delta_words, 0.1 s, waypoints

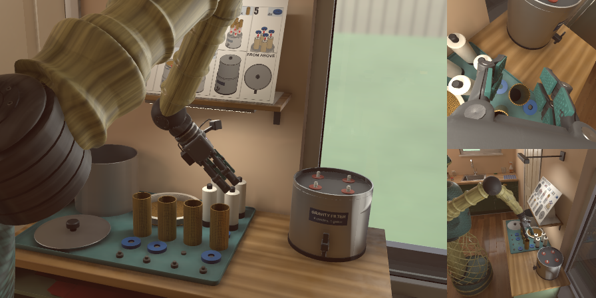R 22 433 1143, 64 76 11, 16 1 -99, 60. Base. Camera 631, 1 30 96, 100 -3 0

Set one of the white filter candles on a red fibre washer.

R left 40 down 10 away 30 tipright 3 B500500500
